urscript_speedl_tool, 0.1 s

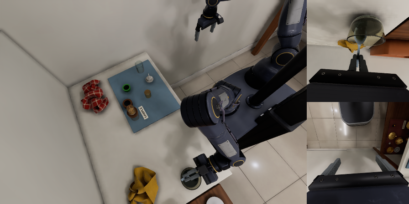R 249 696 785, 0 100 0, -84 0 -55, 110. L 75 772 -5, -82 44 -36, 41 0 -91, 7. Base. Camera 1667, -8 90 44, 100 9 0

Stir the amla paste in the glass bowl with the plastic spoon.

speedl(in_tool([0.000, 0.000, 0.000, 0.00, 0.00, 0.00]), a=5) # right
rq_move(0) # right
speedl(in_tool([-0.039, 0.043, 0.085, 0.00, 0.00, 0.00]), a=5) # left
rq_move(245) # left
set_base([0.000, 0.000, 0.00])
